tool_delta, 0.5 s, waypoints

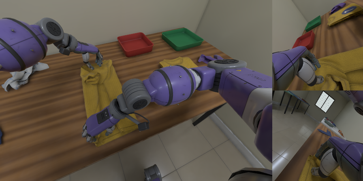R -130 411 99, -21 97 -8, -90 -23 -38, 32, tips 15 23 124, 21 70 125, 4 71 125, -13 71 121. L -208 359 428, 0 100 0, -71 0 -70, 25, tips 15 -27 124, 21 -66 125, 4 -67 125, -12 -67 122. Base. Head -23 53. Camera 436, 0 80 60, 100 0 0

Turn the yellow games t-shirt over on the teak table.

R501458490513501500507t500496500i500503500m500503500r500503500 L480558498500500506486t500495500i500503500m500503500r500505500 E500499
